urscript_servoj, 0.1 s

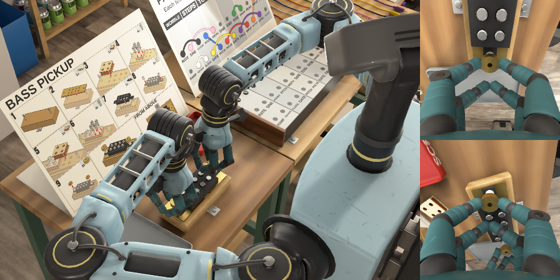R joints 89 37 -95 117 -94 78 95, 399 -60 76, 3 13 -99, -97 26 0, 18, tips 19 -17 130, 19 17 131, -19 5 127, -19 -7 127. L joints 83 33 -89 114 -97 93 -97, 393 77 74, 0 5 -100, -100 -4 0, 20, tips 18 18 131, 19 -18 131, -19 -7 127, -19 7 127. Torso joints 638. Base. Camera -73 584 1016, 40 -55 -73, -80 -60 1
servoj([1.5594, 0.6545, -1.6585, 2.0370, -1.6336, 1.3588, 1.6505]) # right
rq_move(213) # right
set_thumb([0.019, -0.017, 0.130]) # right
set_index([0.019, 0.017, 0.131]) # right
set_middle([-0.019, 0.005, 0.127]) # right
set_ring([-0.019, -0.007, 0.127]) # right
servoj([1.4507, 0.5737, -1.5488, 1.9869, -1.6911, 1.6227, -1.6946]) # left
rq_move(209) # left
set_thumb([0.018, 0.018, 0.131]) # left
set_index([0.019, -0.018, 0.131]) # left
set_middle([-0.019, -0.007, 0.127]) # left
set_ring([-0.019, 0.007, 0.127]) # left
set_torso([0.638])
set_base([0.000, 0.000, 0.0000])

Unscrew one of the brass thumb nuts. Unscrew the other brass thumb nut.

servoj([1.5460, 0.6495, -1.6424, 2.0104, -1.5536, 1.3881, 0.9727]) # right
rq_move(247) # right
set_thumb([0.019, -0.005, 0.126]) # right
set_index([0.019, -0.003, 0.123]) # right
set_middle([-0.019, -0.002, 0.123]) # right
set_ring([-0.019, 0.000, 0.123]) # right
servoj([1.4206, 0.5646, -1.5186, 1.9884, -1.6694, 1.6475, -1.0362]) # left
rq_move(243) # left
set_thumb([0.018, 0.006, 0.126]) # left
set_index([0.019, 0.001, 0.123]) # left
set_middle([-0.019, -0.001, 0.124]) # left
set_ring([-0.019, 0.001, 0.124]) # left
